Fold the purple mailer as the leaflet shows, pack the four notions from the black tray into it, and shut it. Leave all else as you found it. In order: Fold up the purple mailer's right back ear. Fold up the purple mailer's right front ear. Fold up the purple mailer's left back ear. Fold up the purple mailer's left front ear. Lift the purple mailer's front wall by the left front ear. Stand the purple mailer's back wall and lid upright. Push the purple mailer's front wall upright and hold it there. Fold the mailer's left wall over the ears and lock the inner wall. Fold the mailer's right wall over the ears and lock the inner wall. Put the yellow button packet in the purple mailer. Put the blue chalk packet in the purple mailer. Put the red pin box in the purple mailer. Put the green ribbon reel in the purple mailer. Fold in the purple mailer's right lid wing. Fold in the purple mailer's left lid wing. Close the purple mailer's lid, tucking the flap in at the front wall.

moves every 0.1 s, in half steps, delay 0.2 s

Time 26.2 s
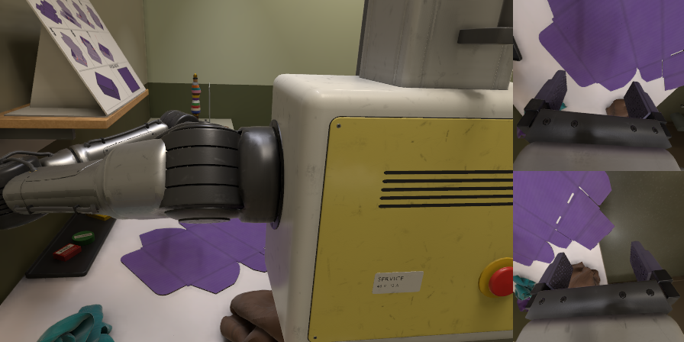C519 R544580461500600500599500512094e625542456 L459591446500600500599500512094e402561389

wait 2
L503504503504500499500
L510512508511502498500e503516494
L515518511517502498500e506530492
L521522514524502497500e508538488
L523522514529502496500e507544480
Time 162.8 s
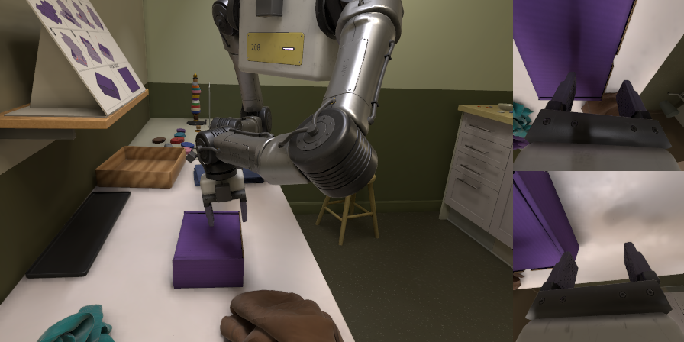C519 R480602497500600496493504600076e501562580 L487595437514599501599486509066e532532372

R495498527 L506466435
R498500507 L503478459
L502490482
L499496493
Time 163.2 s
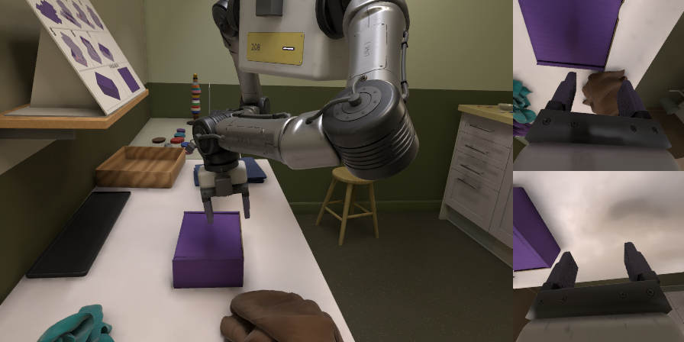C519 R478601507500600496493504600076e501557588 L488586422514599501599486509066e539524365

hold
hold
hold
R500500500
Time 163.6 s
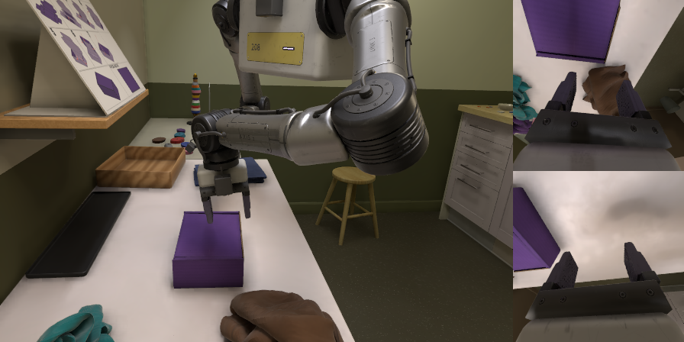C519 R478601507500600496493504600076e501557588 L488585420514599501599486509066e540523364

hold
L500502500
L501502501
L501502501
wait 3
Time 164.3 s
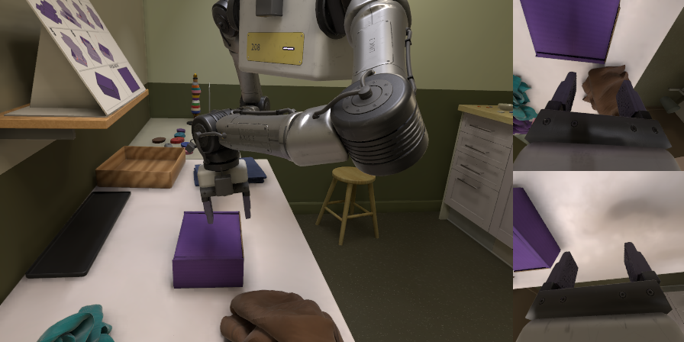C519 R478601507500600496493504600076e501557588 L488586421514599501599486509066e540523365

hold
hold
hold
hold
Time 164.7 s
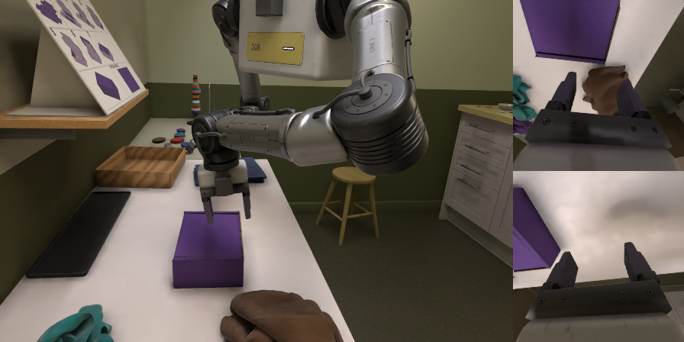C519 R478601507500600496493504600076e501557588 L488586421514599501599486509066e540523365

hold
hold
hold
hold
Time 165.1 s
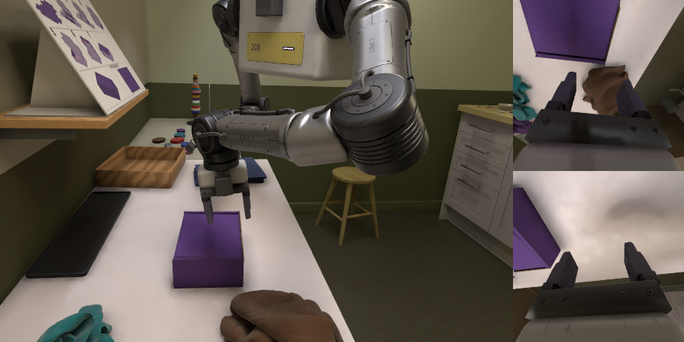C519 R478601507500600496493504600076e501557588 L488586421514599501599486509066e540523365

done
